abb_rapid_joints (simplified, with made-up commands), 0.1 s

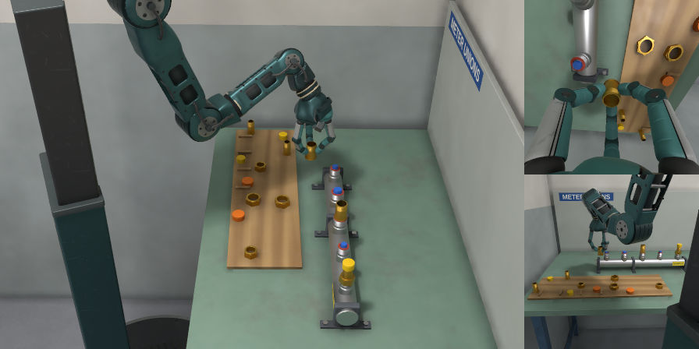R joints -11 14 101 -32 -90 -131, 490 21 967, 0 0 -100, -70 71 0, 22, tips 0 -19 152, 17 10 152, -17 10 152. Torso joints 811. Base. Camera -158 -1288 1960, 29 75 -60, 93 -36 0
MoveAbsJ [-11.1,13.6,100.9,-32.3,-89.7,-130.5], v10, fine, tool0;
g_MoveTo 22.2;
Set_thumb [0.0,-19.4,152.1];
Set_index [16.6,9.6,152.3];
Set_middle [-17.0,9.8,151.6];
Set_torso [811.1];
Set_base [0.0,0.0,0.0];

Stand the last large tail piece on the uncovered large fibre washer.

MoveAbsJ [-3.0,13.3,102.7,-28.9,-87.3,-137.7], v400, fine, tool0;
g_MoveTo 7.5;
Set_thumb [0.0,-9.7,148.2];
Set_index [4.8,1.7,146.4];
Set_middle [-6.2,2.9,146.1];
Set_base [0.2,0.0,0.0];
